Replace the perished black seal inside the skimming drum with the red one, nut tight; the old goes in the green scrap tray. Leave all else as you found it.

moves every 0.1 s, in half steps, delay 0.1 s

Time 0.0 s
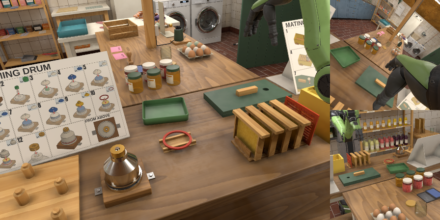C532 R565547433500600500463500593096t515488623i521606624m504606625r487607622e592557373

hold
R502512499506494499500
R503530498517484493500
R507546496524478489500
R509548495528476489500
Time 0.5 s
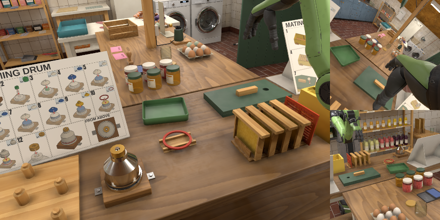C532 R565552433504599510455492589096t515488623i521606624m504606625r487607622e593564370

R509544492528478489500
R509540488527478487500
R512536484528478484500
R513534483528480484500
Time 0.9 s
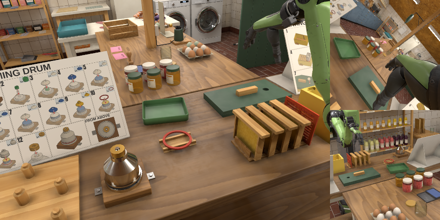C532 R568560432509595531440480578096t515488623i521606624m504606625r487607622e597577361

R514530480528482484500
R517528477528482484500
R518522474530484483500
R518518471530484483500
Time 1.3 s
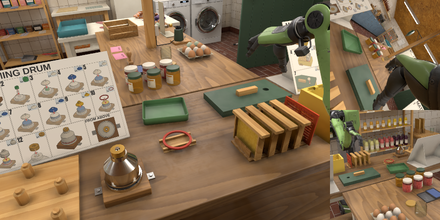C532 R571565428514585551429473565096t515488623i521606624m504606625r487607622e601587350

R513512479523488487500
R506506490
hold
hold
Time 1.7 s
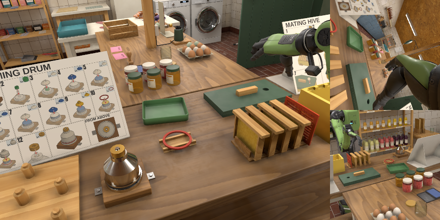C532 R573567426516578560424471558096t515488623i521606624m504606625r487607622e603591344

R500500500
B500500503
B499500511
B498500524
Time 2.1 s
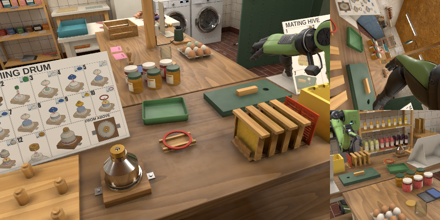C532 R572567425515578560423471557096t515488623i521606624m504606625r487607622e602591344

B497500537
R497500499 B496500548
B495500557
B494500566
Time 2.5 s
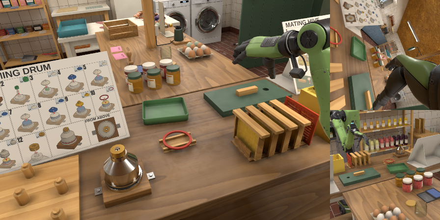C532 R553567421507578562417471547096t515488623i521606624m504606625r487607622e593591344

B493500573
R497500499 B493500579
B492500582
B492499584
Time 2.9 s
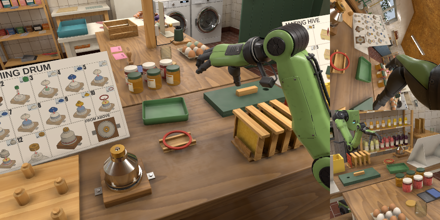C532 R522567407494579562408471528096t515488623i521606624m504606625r487607622e579591341

B492499583
B493499581
B493500576
B494500570
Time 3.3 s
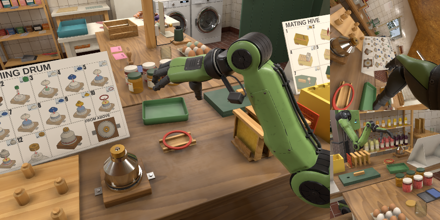C532 R494567386480579559404471506096t515488623i521606624m504606625r487607622e564591335

B495500563
B495500555
R500500500 B496500544
R503498501 B497500532
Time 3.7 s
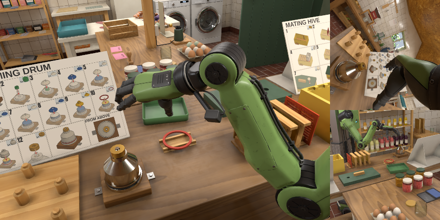C532 R477567367470578554405471490096t515488623i521606624m504606625r487607622e555591328

B498500519
R501500502
hold
hold
